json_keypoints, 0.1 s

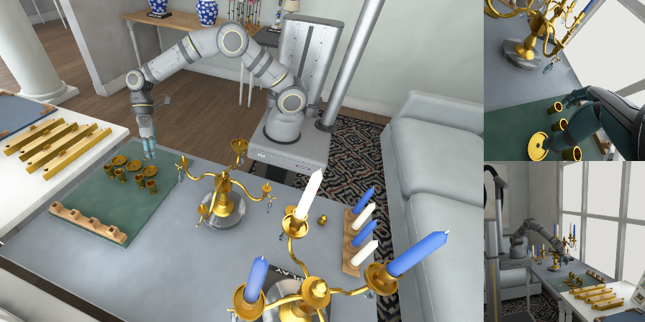R 340 -386 130, 0 0 -100, 87 49 0, 66, tips 13 0 104, 20 79 105, 5 78 105. Base. Camera 791 60 656, -69 -20 -70, -34 94 7
{"arm": {"points": [340.1, -386.3, 249.9, 302.1, -407.0, 130.0, 377.1, -364.9, 129.9], "thumb": [12.7, -0.1, 104.5], "index": [20.4, 78.6, 105.4], "middle": [5.5, 78.3, 105.3]}, "base": [0.0, 0.0, 0.000]}

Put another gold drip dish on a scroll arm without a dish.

{"arm": {"points": [348.4, -418.3, 189.0, 307.2, -431.3, 69.1, 388.9, -404.3, 69.0], "thumb": [12.7, -0.3, 104.5], "index": [20.3, 78.8, 105.4], "middle": [5.4, 78.5, 105.3]}, "base": [-0.1, 0.0, 0.000]}
